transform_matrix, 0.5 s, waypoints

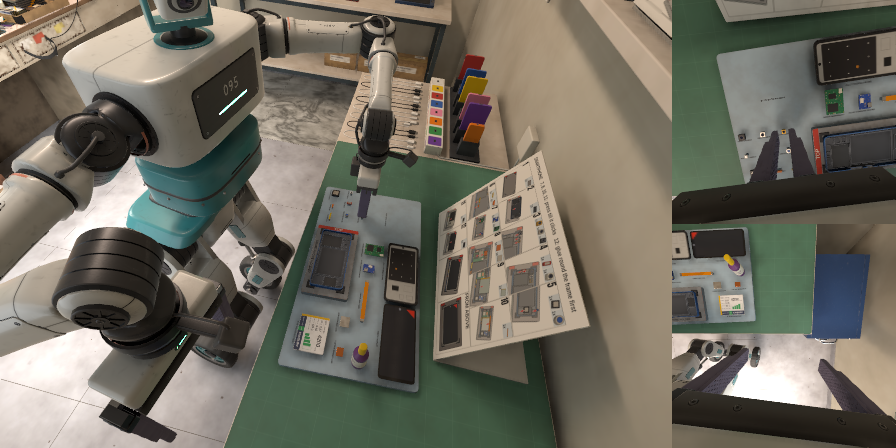R 338 -434 1014, 0 0 -100, 0 -100 0, 128. L 422 101 850, 0 0 -100, 19 -98 0, 18. Base. Camera 530 -504 1505, -18 62 -77, 93 35 6
right matrix: 1.000 0.000 0.000 0.338 0.000 -1.000 0.000 -0.434 0.000 0.000 -1.000 1.014; gripper: 0.128
left matrix: 0.982 0.191 0.003 0.422 0.191 -0.982 0.002 0.101 0.003 -0.001 -1.000 0.850; gripper: 0.018
base: 0.000 0.000 0.000

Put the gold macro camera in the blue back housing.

left matrix: 0.982 0.189 0.003 0.422 0.189 -0.982 0.000 0.102 0.003 0.000 -1.000 0.832
